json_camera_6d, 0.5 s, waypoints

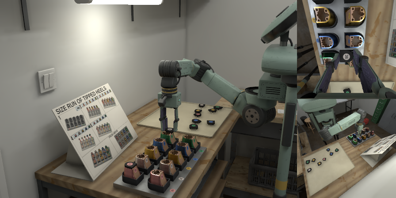R 90 115 1257, 3 96 29, -88 -11 46, 38. Base. Camera 1451, -2 -96 -29
{"arm": {"position": [0.090, 0.115, 1.257], "rotation": [-0.476, 0.268, -0.838, -0.879, -0.110, 0.464], "gripper": 0.038}, "base": [0.000, 0.000, 0.000]}

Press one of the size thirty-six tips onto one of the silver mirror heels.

{"arm": {"position": [-0.006, 0.152, 1.144], "rotation": [-0.451, 0.268, -0.852, -0.892, -0.111, 0.437], "gripper": 0.028}, "base": [0.000, 0.000, 0.000]}
